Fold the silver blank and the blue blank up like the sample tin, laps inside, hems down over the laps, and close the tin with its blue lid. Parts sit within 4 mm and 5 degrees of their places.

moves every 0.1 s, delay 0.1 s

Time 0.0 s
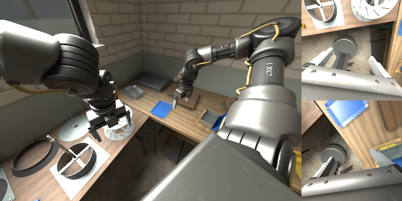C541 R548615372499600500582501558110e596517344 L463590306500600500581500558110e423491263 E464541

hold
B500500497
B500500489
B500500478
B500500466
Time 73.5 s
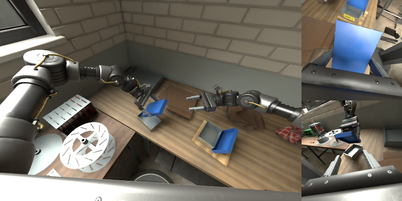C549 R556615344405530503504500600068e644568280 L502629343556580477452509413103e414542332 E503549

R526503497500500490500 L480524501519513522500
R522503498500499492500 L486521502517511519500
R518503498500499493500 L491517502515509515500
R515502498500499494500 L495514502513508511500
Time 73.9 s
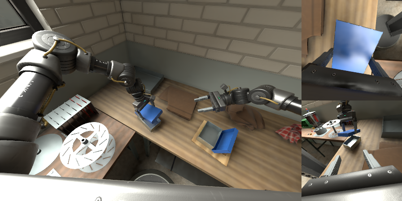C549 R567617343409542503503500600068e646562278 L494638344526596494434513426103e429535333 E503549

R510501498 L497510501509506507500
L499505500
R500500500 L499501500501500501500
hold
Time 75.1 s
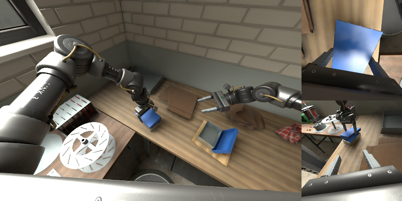C549 R570617342411546502502500600068e646561278 L493650345517599503428514432103e435541333 E503549

L504505503e501513501
Re500498501 L507502504e502509500
L509500500
L509499496
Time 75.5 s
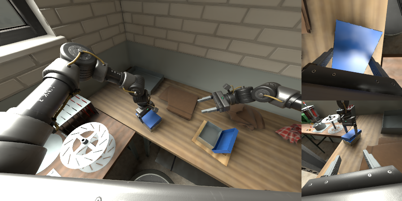C549 R570617342411546502502500600068e646560278 L495652346517599502428514432103e436546334 E503549

L505501495500500502500
L501503498499500505500
L500508500498500510500
L501513500498501514500
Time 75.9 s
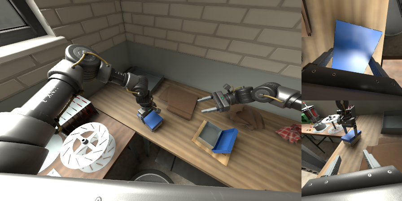C549 R570617343411546502502500600068e646561278 L497653345512599502428510432103e443547334 E503549

L501512499499501511500
L500509499
L499506500
R498499500500500499500 L498504500
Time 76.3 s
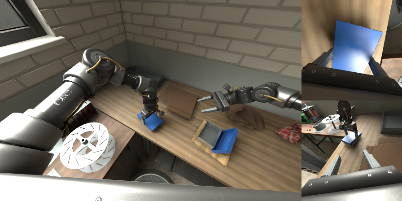C549 R570618342411546502502500600068e646561278 L497658344499600500426500432103e450549333 E503549

L499503500
hold
hold
hold
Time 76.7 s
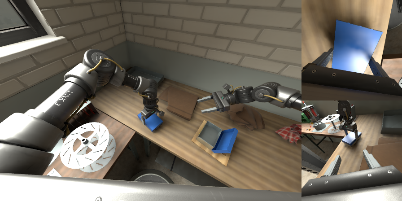C549 R570618343412547502502499600068e646560278 L497658345500600500426500432103e451550333 E503549

L500500500
hold
hold
hold
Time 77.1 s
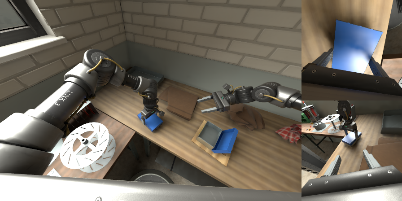C549 R570617343412547502502500600068e646560278 L497658345500600500426500432103e451549333 E503549

L500500500500500500510
hold
hold
hold
hold
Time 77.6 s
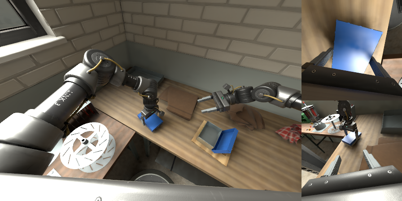C549 R570617343412547502502500600068e646560278 L497658345500600500426500432110e451550333 E503549

L499496500
L499491500
L499483499
L500475498
L500465493
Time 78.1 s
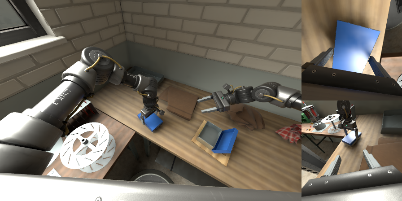C549 R570617343412547502502500600068e646560278 L497653344500600500426500432110e449545333 E503549

L499457489
L499459487
L499468487e494473496
L500482491e497483497
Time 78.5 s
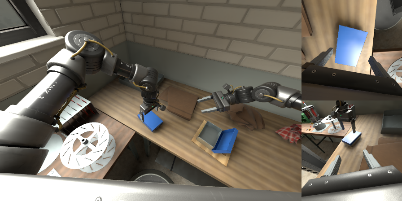C549 R570617343412547502502500600068e646560278 L497637340500600501426500432110e446532331 E503549

L500493496
hold
hold
hold
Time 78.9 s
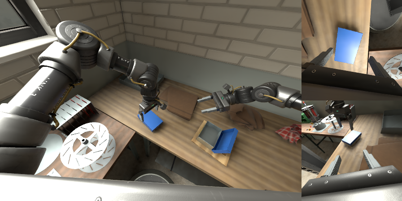C549 R570618343412547502502500600068e646560278 L497634338500600500426500432110e446531331 E503549

hold
hold
hold
hold
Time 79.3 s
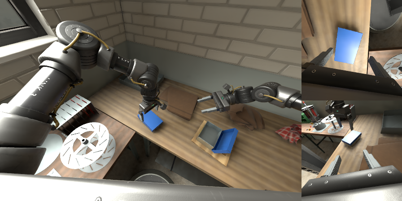C549 R570618343412547502502500600068e646560278 L497634338500600500426500432110e446531331 E503549

hold
hold
hold
hold
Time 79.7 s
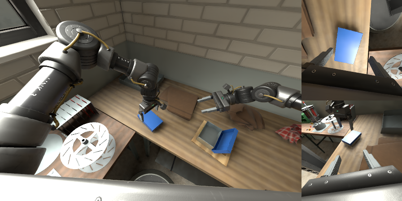C549 R570618343412547502502500600068e646560278 L497634338500600500426500432110e446531331 E503549

done
